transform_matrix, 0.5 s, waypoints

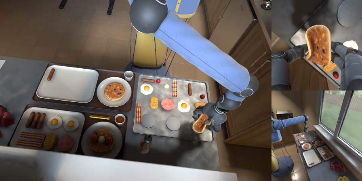R 793 195 84, -1 0 -100, -76 -65 1, 42, tips 0 -32 175, 15 31 177, -15 33 177. Base. Camera 1116 -227 938, -51 6 -86, -1 100 7
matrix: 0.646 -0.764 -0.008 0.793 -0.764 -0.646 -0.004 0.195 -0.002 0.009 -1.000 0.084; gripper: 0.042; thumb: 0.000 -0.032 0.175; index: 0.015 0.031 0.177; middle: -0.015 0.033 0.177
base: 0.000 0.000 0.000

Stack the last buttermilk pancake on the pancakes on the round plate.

matrix: 0.639 -0.769 -0.010 0.793 -0.769 -0.639 -0.010 0.195 0.002 0.014 -1.000 0.086; gripper: 0.039; thumb: 0.000 -0.031 0.176; index: 0.015 0.028 0.177; middle: -0.015 0.031 0.177
